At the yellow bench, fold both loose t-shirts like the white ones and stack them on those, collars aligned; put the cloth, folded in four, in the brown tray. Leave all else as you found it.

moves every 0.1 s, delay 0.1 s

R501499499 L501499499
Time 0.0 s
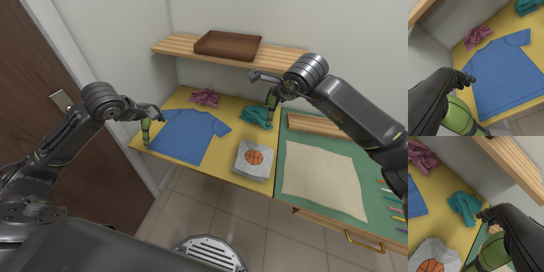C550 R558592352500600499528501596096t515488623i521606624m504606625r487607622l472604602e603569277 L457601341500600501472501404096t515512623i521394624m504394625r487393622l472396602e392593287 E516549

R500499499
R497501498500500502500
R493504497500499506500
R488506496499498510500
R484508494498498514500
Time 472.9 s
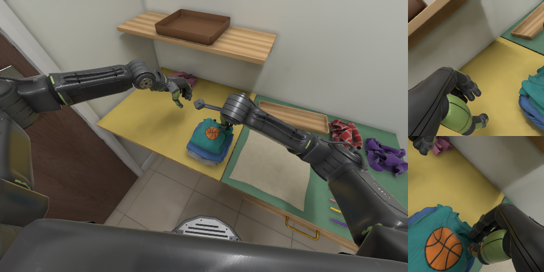C555 R521621345495600501524500597006t515536624i521558625m504558625r488558622l472560610e585592289 L481610370515599506442514419032t515477625i521430625m504430625r488429621l472427609e399555303 E506554

hold
R500503499
R501507499
R501509500
R501509500
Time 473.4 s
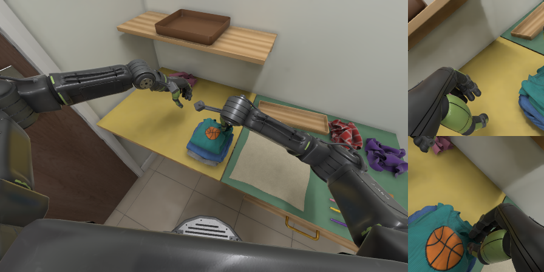C555 R521623345495600501524500597006t515536624i521558625m504558625r488558622l472560610e586593288 L481610370515599506442514419032t515477625i521430625m504430625r488429621l472427609e399555303 E506554

R501509500
R501508500
R502505501
R502502504
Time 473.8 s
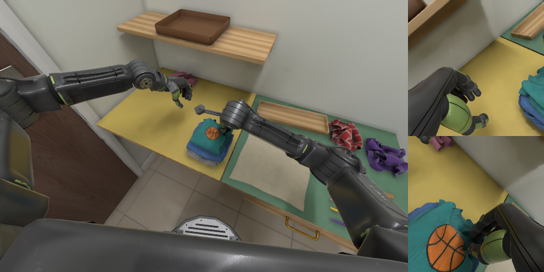C555 R521627346495600501524500597006t515536624i521558625m504558625r488558622l472560610e586594287 L481610370515599506442514419032t515477625i521430625m504430625r488429621l472427609e399555303 E506554

R502500505
R502500505
R502500505
R502500505
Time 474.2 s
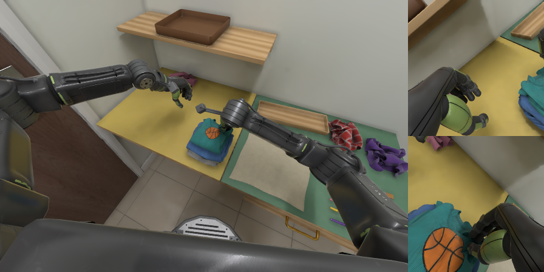C555 R522628348495600501524500597006t515536624i521558625m504558625r488558622l472560610e585594287 L481610370515599506442514419032t515477625i521430625m504430625r488429621l472427609e399555303 E506554

R502500505
R502500504
R502500504
R502500505
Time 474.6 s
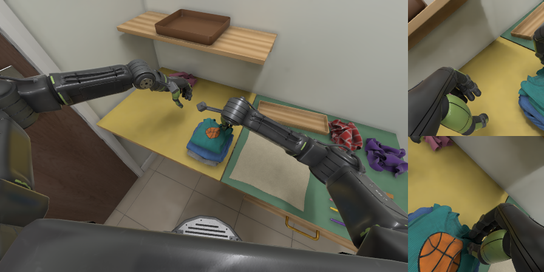C555 R523629351495600501524500597006t515536624i521558625m504558625r488558622l472560610e585594287 L481610370515599506442514419032t515477625i521430625m504430625r488429621l472427609e399555303 E506554

R502500505
R502500504
R501500502
hold
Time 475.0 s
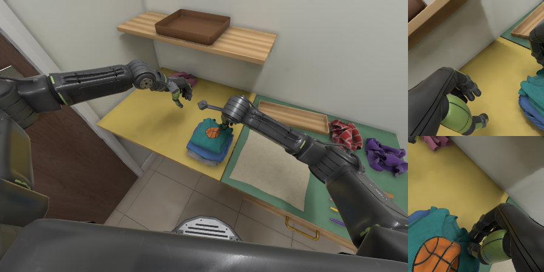C555 R523629353495600501524500597006t515536624i521558625m504558625r488558622l472560610e585594288 L481610370515599506442514419032t515477625i521430625m504430625r488429621l472427609e399555303 E506554

R501499499
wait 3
R501493499
R501488500
R501486500e501491505
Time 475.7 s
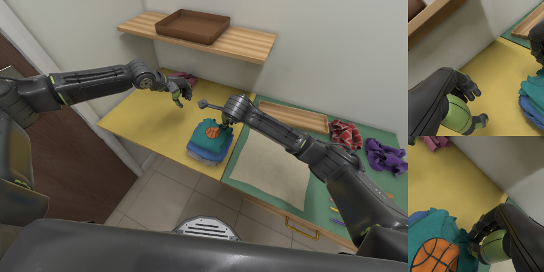C555 R524628353495600501524500597006t515536624i521558625m504558625r488558622l472560610e585593288 L481610370515599506442514419032t515477625i521430625m504430625r488429621l472427609e399555303 E506554

R501486500
R501486500
R501486499
R501486499
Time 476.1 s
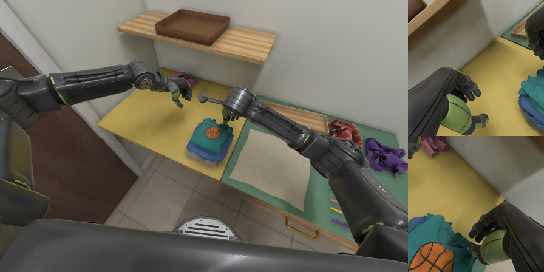C555 R524622354495600501524500597006t515536624i521558625m504558625r488558622l472560610e585590290 L481610370515599506442514419032t515477625i521430625m504430625r488429621l472427609e399555303 E506554

R501487500
R501491500
R500496499
hold
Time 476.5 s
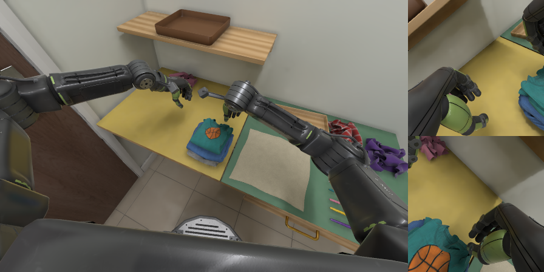C555 R524618354495600501524500597006t515536624i521558625m504558625r488558622l472560610e585588291 L481610370515599506442514419032t515477625i521430625m504430625r488429621l472427609e399555303 E506554

hold
R497500504504498498500t500493500i500506500m500506500r500506500l500507500 L498506507501498501500t500498500r500501500l500501500
R494500510508496497500t500487500i500513500m500512500r500511500l501509500 L495513515502497501500t500499500i500501500m500501500
R492501512509496497500m500512500r500511500 L494517518502498501500
R492501512509496497500r500508500l500508500 L494516519502498502500
